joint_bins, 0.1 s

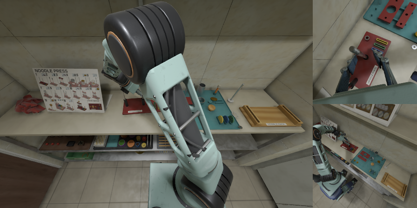R joints -50 30 -10 98 -31 53 103, 506 245 123, 36 -34 -87, -67 -74 0, 61. Torso joints 283. Base. Camera -3 137 616, 65 1 -76, 2 -100 0

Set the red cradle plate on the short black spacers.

138 127 128 122 138 133 120 166 128 128 128 128
